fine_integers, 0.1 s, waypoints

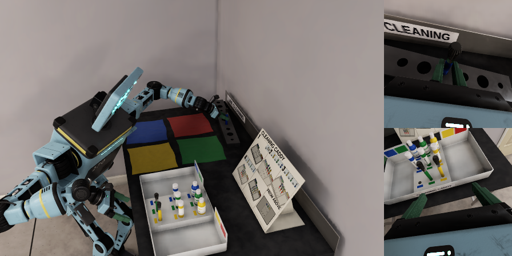R 468 -272 153, 61 48 -64, 62 -78 0, 110. L 477 729 78, 64 51 -57, 62 -79 -1, 20. Base. Camera 1242 -1085 1216, -42 74 -53, 88 48 -2
46755,-27205,15316,-24662,-8652,-11671,11000,47715,72882,7799,-24023,-8210,-12525,2010,0,0,0

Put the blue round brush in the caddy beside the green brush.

46738,-27199,15367,-24740,-8557,-11594,11000,47653,72801,7852,-24011,-8213,-12531,910,-12,13,2
